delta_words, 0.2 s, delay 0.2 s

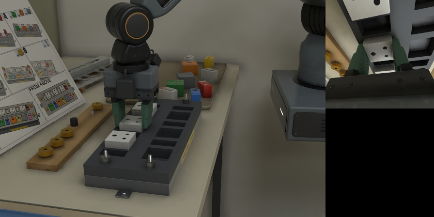R -62 323 809, 1 100 0, 97 -1 -23, 44. Base. Camera 381, 0 35 94, 100 1 0

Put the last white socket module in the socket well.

R up 2 tipaway 0 open 12
